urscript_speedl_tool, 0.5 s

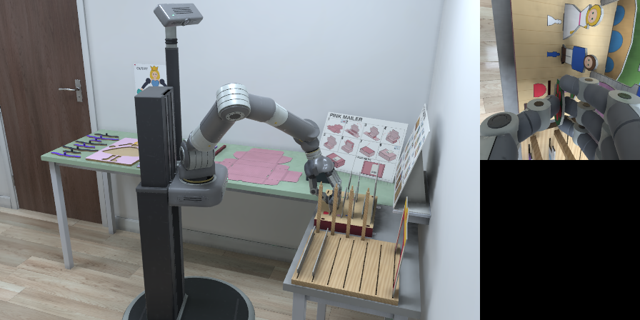R 355 750 1605, 37 92 -13, 87 -39 -31, 0, tips 0 -11 175, 30 8 177, 0 10 178, -30 8 178. Base. Camera 858, 0 35 94, 100 0 0

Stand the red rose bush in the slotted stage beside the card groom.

speedl(in_tool([0.000, -0.036, 0.014, -0.51, 0.00, -0.12]), a=5)
rq_move(254)
set_thumb([0.000, -0.001, 0.000])
set_index([0.000, -0.001, 0.001])
set_middle([0.000, 0.000, 0.000])
set_ring([0.000, -0.001, -0.001])
set_base([0.000, 0.000, 0.000])
